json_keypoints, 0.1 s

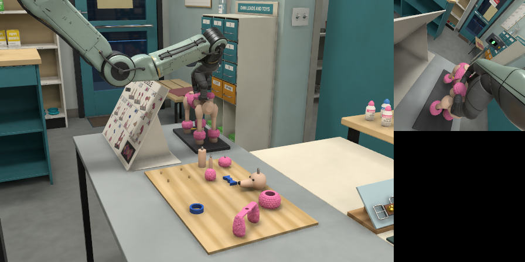R 662 199 961, 1 0 -100, 6 100 0, 18, tips 22 31 129, 23 81 130, 8 54 76, -13 52 68. Camera 206 -1209 1327, 29 90 -32, 95 -30 0
{"arm": {"points": [661.3, 198.7, 1080.9, 660.9, 179.9, 960.9, 663.1, 217.5, 960.9], "thumb": [21.5, 30.7, 128.6], "index": [22.9, 81.3, 129.6], "middle": [7.8, 53.6, 76.2], "ring": [-13.5, 51.5, 67.9]}}

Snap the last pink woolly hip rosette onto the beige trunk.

{"arm": {"points": [661.7, 198.7, 1080.8, 661.5, 187.5, 960.8, 662.9, 210.0, 960.8], "thumb": [22.6, 33.7, 127.6], "index": [23.5, 77.8, 128.6], "middle": [7.8, 53.6, 76.1], "ring": [-13.5, 51.0, 68.3]}}
